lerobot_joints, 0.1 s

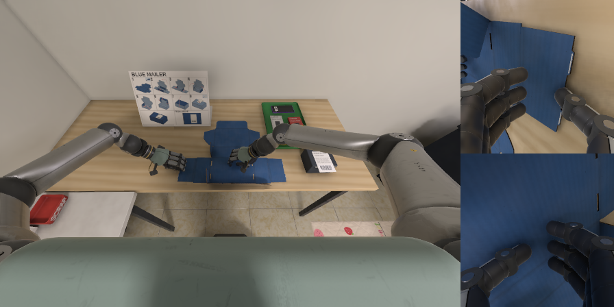R joints 66 36 -95 97 -42 -11 65, 521 -26 22, 16 49 -86, 24 83 51, 16, tips 0 -15 141, 23 19 147, 0 19 147, -23 19 147. L joints 44 57 -60 86 -65 17 18, 490 244 37, -1 -65 -76, 1 76 -65, 31, tips 0 29 147, 23 -19 146, 0 -19 147, -23 -19 147. Torso joints 782. Base. Head 0 56. Camera 120 3 697, 56 0 -83, 0 -100 0
{"right_j1.pos": 65.9, "right_j2.pos": 36.2, "right_j3.pos": -94.8, "right_j4.pos": 96.6, "right_j5.pos": -42.1, "right_j6.pos": -11.4, "right_j7.pos": 65.4, "right_grip.pos": 13, "right_thumb_x.pos": 0.0, "right_thumb_y.pos": -15.3, "right_thumb_z.pos": 140.7, "right_index_x.pos": 23.0, "right_index_y.pos": 18.6, "right_index_z.pos": 146.6, "right_middle_x.pos": 0.0, "right_middle_y.pos": 18.6, "right_middle_z.pos": 146.6, "right_ring_x.pos": -23.0, "right_ring_y.pos": 18.6, "right_ring_z.pos": 146.6, "left_j1.pos": 43.7, "left_j2.pos": 57.2, "left_j3.pos": -60.0, "left_j4.pos": 85.6, "left_j5.pos": -64.6, "left_j6.pos": 16.6, "left_j7.pos": 17.8, "left_grip.pos": 24, "left_thumb_x.pos": 0.0, "left_thumb_y.pos": 29.0, "left_thumb_z.pos": 147.0, "left_index_x.pos": 23.0, "left_index_y.pos": -18.8, "left_index_z.pos": 146.2, "left_middle_x.pos": 0.0, "left_middle_y.pos": -19.3, "left_middle_z.pos": 146.8, "left_ring_x.pos": -23.0, "left_ring_y.pos": -19.3, "left_ring_z.pos": 146.8, "t1.pos": 782.2, "forward.pos": 0.0, "left.pos": 0.0, "turn_left.pos": 0.0, "pan.pos": -0.1, "tilt.pos": 56.0}

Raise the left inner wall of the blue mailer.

{"right_j1.pos": 64.4, "right_j2.pos": 35.7, "right_j3.pos": -95.7, "right_j4.pos": 94.7, "right_j5.pos": -40.7, "right_j6.pos": -11.3, "right_j7.pos": 63.8, "right_grip.pos": 45, "right_thumb_x.pos": 0.0, "right_thumb_y.pos": -56.0, "right_thumb_z.pos": 147.2, "right_index_x.pos": 23.0, "right_index_y.pos": 18.8, "right_index_z.pos": 146.7, "right_middle_x.pos": 0.0, "right_middle_y.pos": 18.8, "right_middle_z.pos": 146.7, "right_ring_x.pos": -23.0, "right_ring_y.pos": 18.8, "right_ring_z.pos": 146.7, "left_j1.pos": 45.3, "left_j2.pos": 56.8, "left_j3.pos": -59.7, "left_j4.pos": 89.0, "left_j5.pos": -66.2, "left_j6.pos": 13.6, "left_j7.pos": 21.2, "left_grip.pos": 14, "left_thumb_x.pos": 0.0, "left_thumb_y.pos": 20.9, "left_thumb_z.pos": 145.4, "left_index_x.pos": 23.0, "left_index_y.pos": -19.2, "left_index_z.pos": 146.3, "left_middle_x.pos": 0.0, "left_middle_y.pos": -19.0, "left_middle_z.pos": 146.1, "left_ring_x.pos": -23.0, "left_ring_y.pos": -19.0, "left_ring_z.pos": 146.1, "t1.pos": 780.9, "forward.pos": 0.0, "left.pos": 0.0, "turn_left.pos": 0.0, "pan.pos": -0.1, "tilt.pos": 56.0}
